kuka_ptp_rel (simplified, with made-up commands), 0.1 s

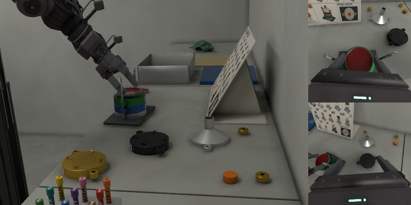R joints 84 105 -138 130 6 -21 -111, 378 -339 237, 69 12 -71, 17 -98 0, 110. L joints 19 17 -83 91 22 -50 -141, 399 -100 109, 58 -32 -75, -47 -88 0, 87. Torso joints 930. Base. Camera 402 -1350 438, 6 95 -30, 100 -8 -5

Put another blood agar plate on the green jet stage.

R: PTP_REL {A1 0.02, A2 -0.04, A3 0.01, A4 -0.05, A5 -0.03, A6 0.02, A7 0.05}
L: PTP_REL {A1 -0.01, A2 -0.22, A3 0.00, A4 -0.50, A5 -0.14, A6 0.18, A7 0.13}
L: GRIP(95.4)
